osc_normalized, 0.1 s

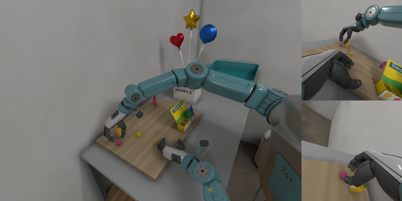R 733 -305 67, 1 0 -100, 97 24 1, 27, tips 16 26 124, 24 68 125, 6 68 125. L 489 -265 46, -13 -94 -33, -99 14 0, 52, tips 15 -14 124, 21 -80 125, 4 -80 125. Base. Camera 575 215 555, -2 -86 -51, -100 6 -7

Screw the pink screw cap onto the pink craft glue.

[0.000, -0.001, -0.038, 0.000, 0.000, 0.000, 0.33, 0.000, 0.000, 0.000, 0.000, 0.000, 0.000, 0.000, 0.000, 0.000, 0.000, 0.000, 0.000, 0.000, 0.000, 0.000, -0.08, 0.000, 0.000, 0.000, 0.000, 0.000, 0.000, 0.000, 0.000, 0.000, 0.000, 0.000, 0.000]
